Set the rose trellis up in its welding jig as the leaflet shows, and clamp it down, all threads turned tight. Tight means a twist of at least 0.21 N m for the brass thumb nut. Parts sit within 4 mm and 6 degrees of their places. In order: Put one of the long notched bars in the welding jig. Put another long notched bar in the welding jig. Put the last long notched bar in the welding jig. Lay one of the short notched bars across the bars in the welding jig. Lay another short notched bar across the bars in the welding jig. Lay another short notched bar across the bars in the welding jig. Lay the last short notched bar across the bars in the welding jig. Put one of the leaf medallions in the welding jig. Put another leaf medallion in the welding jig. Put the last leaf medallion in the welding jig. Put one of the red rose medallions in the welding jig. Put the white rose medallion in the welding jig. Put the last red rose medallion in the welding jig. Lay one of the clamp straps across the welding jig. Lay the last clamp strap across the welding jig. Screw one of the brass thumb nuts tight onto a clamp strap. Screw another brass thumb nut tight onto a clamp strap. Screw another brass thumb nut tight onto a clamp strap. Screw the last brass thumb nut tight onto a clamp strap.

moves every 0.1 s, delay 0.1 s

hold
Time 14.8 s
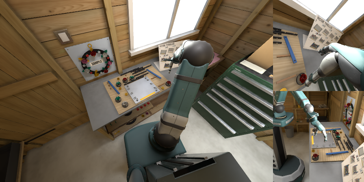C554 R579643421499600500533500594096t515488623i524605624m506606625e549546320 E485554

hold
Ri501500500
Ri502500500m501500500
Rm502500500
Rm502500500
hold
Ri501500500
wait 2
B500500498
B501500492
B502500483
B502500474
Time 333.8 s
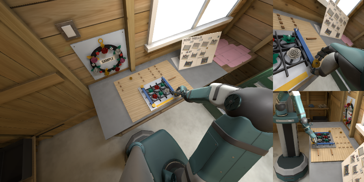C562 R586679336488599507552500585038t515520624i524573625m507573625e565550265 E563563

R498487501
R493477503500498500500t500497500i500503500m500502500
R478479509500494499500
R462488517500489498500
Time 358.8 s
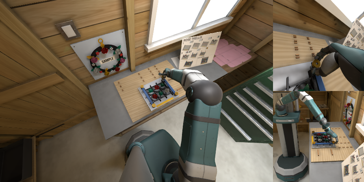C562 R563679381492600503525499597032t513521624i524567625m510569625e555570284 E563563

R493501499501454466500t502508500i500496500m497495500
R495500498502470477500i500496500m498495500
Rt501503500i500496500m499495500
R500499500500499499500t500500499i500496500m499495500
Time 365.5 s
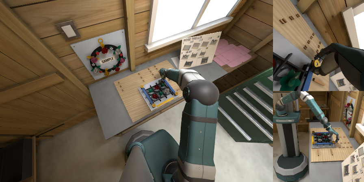C562 R562679381529595508473500596025t515523625i524564626m506563626e552570284 E563563

R500500499500501501500t505543481i498482493m499483491
R500499500500502502500
R501499501499507505500t506541482i497482493m499481491
R502499502498513510500
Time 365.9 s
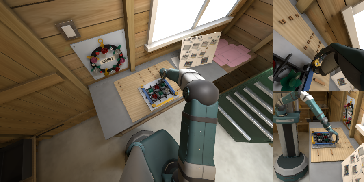C562 R562679381528596507474500597020t514527624i524562625m506563625e552570284 E563563

R502499502498516512500
R503499501499517512500t509541481i496484494
R503499501500517512500
R504499501500517512500
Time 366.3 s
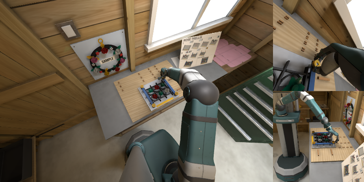C562 R562679381513599501494500600020t510527624i524560624m507563625e553571284 E563563

R504499500501517512500
R504499500501517512500t514541481m498480490
R505499500502517512500
R506500499503517511500
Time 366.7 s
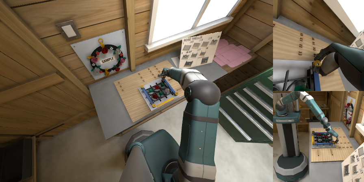C562 R562679381497600501517500599020t512528624i524560624m508565625e554571284 E563563

R505499499502511508500
Rt512540481m497478489
hold
hold
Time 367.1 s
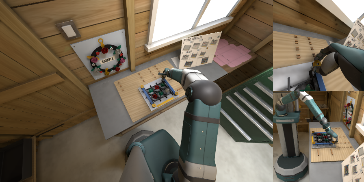C563 R563679381487599504532500595020t512528624i524560625m509565625e555570283 E563563

R503500500500500500500t509531488i498488495m496482492
R503500500500499499500t503511497i499496498m498494498
R502499500499497498500t500499500i500501500m500501500
R501500500499494496500t500497500i500503500m501503500
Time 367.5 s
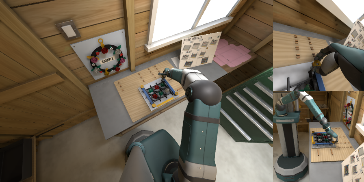C562 R563679381488599504530500595022t513526624i524561625m509565625e555570284 E563563

R499500500498482487500t500496500i500505500m501505500
R496500500497470478500t501497500i500508500m499506500
R495500499499463473500t502498500m497503500
R495500498502464473500t502506500i500498501m496494500
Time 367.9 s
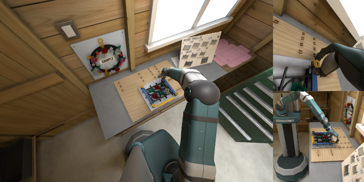C562 R563679381509600500500500600032t513522624i524568625m510571625e554571284 E563563

R497500498502477482500i500497500m497495500
R498500499501491493500i500496500m499495500
Rt501500500i500495500m500495500
R500500501500501501500m500495500
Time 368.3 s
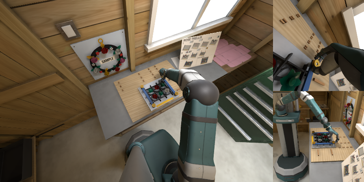C562 R562679381529595508473500596025t515525625i524565625m506566625e552570284 E563563

Ri500495500m500500499
R500500500500501501500t501509498i499497499m500497498
Rt502525493i498491497m499490496
R500500500500502501500t503532489i498488495m499486494
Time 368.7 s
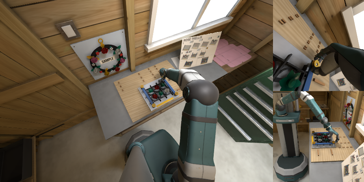C562 R562679381528596508474500597024t515524624i524562625m507564625e552570284 E563563

R501499500499507505500i498487495
R502499501498513510500t504532489i498486495m500485494
R502499502498516512500t504530489i498487495m500486494
R503499501499516512500t506533487i497486495m499484493
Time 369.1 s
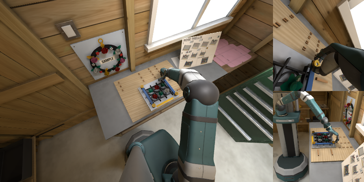C563 R562679381522598504483500599021t513526624i524561625m506563625e552570284 E563563

R503499501499517512500t508537484i497485494m498483492
R503499500500517512500t510541482i496484493m498481491
R504499500501517512500m499480491
R504499500502517512500t513540482
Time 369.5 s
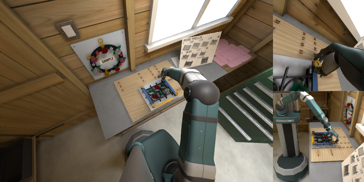C562 R562679381503600500509500600019t508527624i524560625m505564625e553571284 E563563

R505499500502517512500t515540482i497484493
R505500499503516511500
R504500499502510507500
R504500499501505503500t517540482
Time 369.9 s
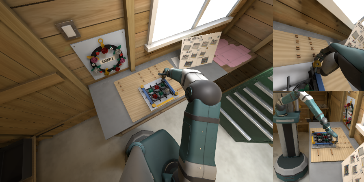C562 R563679381488599504530500595019t507527623i523560625m504564625e554570284 E563563

hold
Rt518540482i497483493m501479490
Rt515531489i498487495m501484493
R503500499499500500500t505511498i499496499m500494498
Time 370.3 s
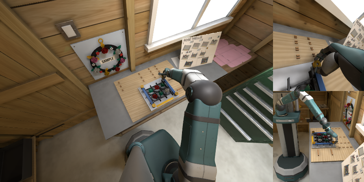C562 R563679381487599505532500595020t507527623i523560625m506564625e555570284 E563563

R502500500499499499500t499499500i500501500m498501500
R501500500499497498500t499497500i499503500m499503500
R501500500499494496500t500496500i499505500m499505500
R498500500498484489500t504496500i500507500m500507500
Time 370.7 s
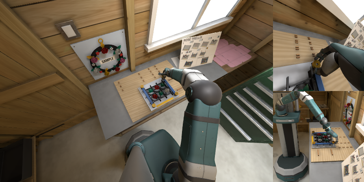C562 R563679381489599503529500596025t507524624i523563625m505566625e555570284 E563563

R496500500497474482500t507498500i500506500m501503500
R495500499499468477500t507500500
R496500499501469477500t505507501i500496500m501495500
R497500499501481486500t503505501i500496500m501495500
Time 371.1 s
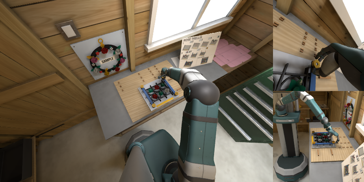C563 R563679381515599502492499600032t513522624i523570625m506570625e553571284 E563563

R499500499500493495500t501505500i500496500m501495500
Rt501499500i500496500m500495500
Ri500496500m500497500
R500500501500501501500i500496500m500500499
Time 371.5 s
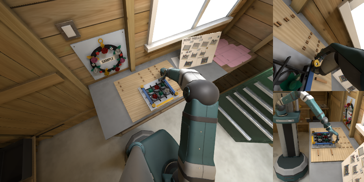C562 R563679381523597504481500598026t515524625i523564625m506565626e552570284 E563563

R500501500t501510498i500498499m500496498
R500501499500501501500t502526493i499492497m499489496
R500500499500502501500t504538485i498485494m499483493
R501499501499507505500t503530489i498488496m499486494
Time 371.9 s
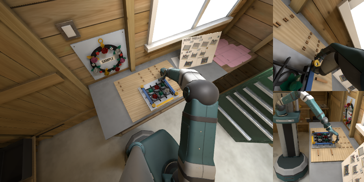C562 R562679381522597504482500598022t515526624i524562625m506564625e552570284 E563563

R501499501499513510500t503532487i498486495m499484493
R502499501499516512500t504535485i497484494m499482492
R503499501500517512500t506539482i497483493m500481490
R503499501501517512500
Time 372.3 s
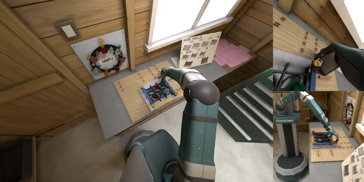C562 R562679381509600500500500600020t512528624i524562625m505564625e553571284 E563563

R503499501502517512500t509538482i497483493m500480490
R503499500502517512500t511538482
R503500500502515511500
R502500500501510507500
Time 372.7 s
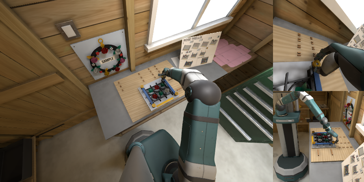C562 R563679381493600502524500597020t508528623i524561624m510564625e554571284 E563563

Rt515539482
hold
Rt518539482m495479490
Rt514530490i497488496m496483493
Rt505511498i499496499m498494498
Rt500499500i500501500m501501500
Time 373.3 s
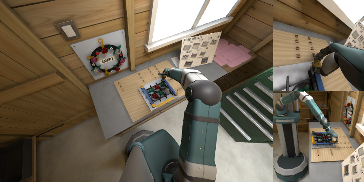C562 R563679381489599503529500596020t507527623i524560625m509564625e555570284 E563563

Rt500497500i500503500m502503500
R501500499t500496500i500505500m502505500
Rt505492500i500511500m500509500
Rt507494500i499512500m497507500
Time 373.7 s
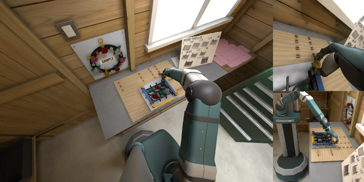C562 R563679381489599503529500596028t507524623i524564625m511568625e555570284 E563563

Rt507497500i499507500m497503500
Rt504501500m497500500
Rt502502501
hold
Rt501501501
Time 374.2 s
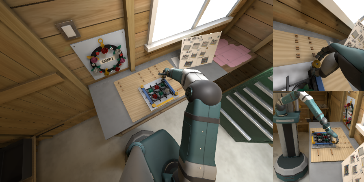C562 R563679381489599503529500596038t514520624i524573625m507573625e555570284 E563563

hold
Rt501500500
R500497500
R500486500
R500472500
R500461500
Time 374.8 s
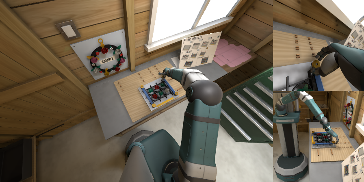C563 R563677381489599503529500596037t515521625i523573625m507573625e554569283 E563563

R500457500
R500461500
R500469500
R500483500500500500500
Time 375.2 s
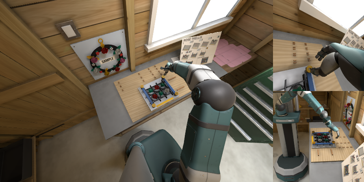C562 R563661381489599503529500596037t515521625i523573625m507573625e554561277 E563563

R500494500
hold
hold
hold
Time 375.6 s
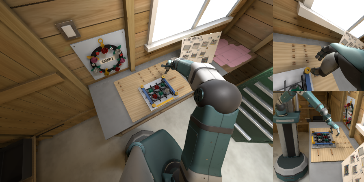C563 R563656381489599503529500596037t515521625i523573625m507573625e553559276 E563563

hold
hold
hold
hold
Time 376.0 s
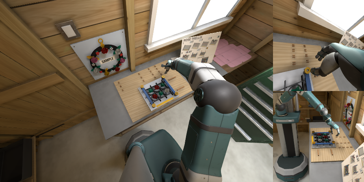C562 R563656381489599503529500596037t515521625i523573625m507573625e553559276 E563563

hold
hold
hold
hold
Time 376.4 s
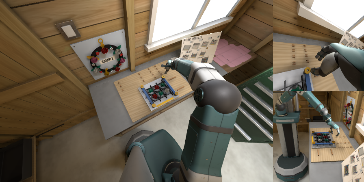C562 R563656381489599503529500596037t515521625i523573625m507573625e554559276 E563563

done
